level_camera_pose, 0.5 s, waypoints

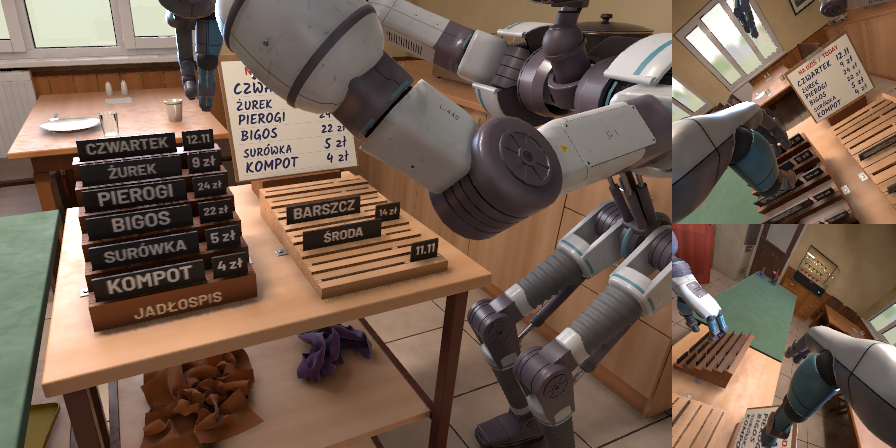R -156 -57 1051, 0 100 0, -95 0 -30, 119, tips 21 -14 152, 30 130 154, 6 130 155. L -202 136 766, -6 99 12, 40 13 -91, 37, tips 21 -29 153, 34 -87 155, 9 -87 154. Base. Camera 454, 0 42 91, 100 -1 0
R461486513500600500405500470119t500500500i500500500m500500500 L450534442494599512540513409037t500500500i500500500m500500500 B500500500

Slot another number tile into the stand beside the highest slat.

L452533435494599511540513409037t500501500
